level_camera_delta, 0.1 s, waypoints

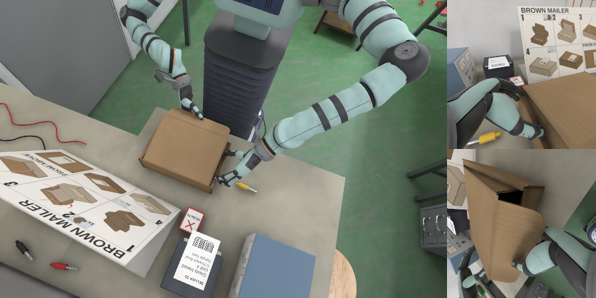R -13 618 387, 66 -11 -74, -9 97 -23, 0, tips 12 33 103, 17 42 104, 3 45 105. L 61 625 237, -63 74 24, 32 -3 95, 64, tips 18 -2 105, 21 -78 105, 4 -78 105. Base. Camera 1552, 9 90 42, 100 -10 0

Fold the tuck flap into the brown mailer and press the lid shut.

R500477500501499500500t504522489i500487493m501490495 L500508500501500499500t495500500i497500500m500500500 B500500500
